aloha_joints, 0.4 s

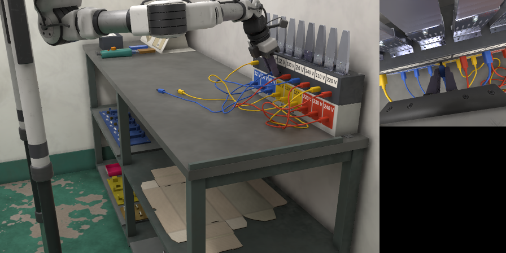R joints 60 96 -93 91 80 -66 39, 874 -149 124, 44 -4 -90, -8 -100 0, 13. Torso joints 621. Base. Camera 22 -1338 489, 39 85 -36, 91 -42 -1
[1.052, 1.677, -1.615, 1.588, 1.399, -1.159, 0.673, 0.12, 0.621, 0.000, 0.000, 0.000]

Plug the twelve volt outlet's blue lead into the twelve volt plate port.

[1.006, 1.665, -1.613, 1.510, 1.399, -1.158, 0.639, 0.00, 0.621, 0.000, 0.000, 0.000]
